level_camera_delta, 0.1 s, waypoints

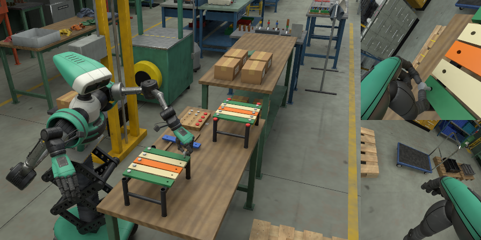R -433 874 1062, 0 100 1, 52 0 -85, 96, tips 15 -12 123, 21 106 124, 4 106 125, -13 107 122, -28 104 102. L 9 994 1460, 9 99 6, -73 3 68, 5, tips 18 -32 106, 18 -60 108, 7 -45 63, -10 -42 56, -22 -42 51. Base. Camera 1179, -1 48 88, 100 2 0

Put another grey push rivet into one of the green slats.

R501500501 L500516500500500501495t500495497i501506497m500500500r500499500l500500500 B500500500
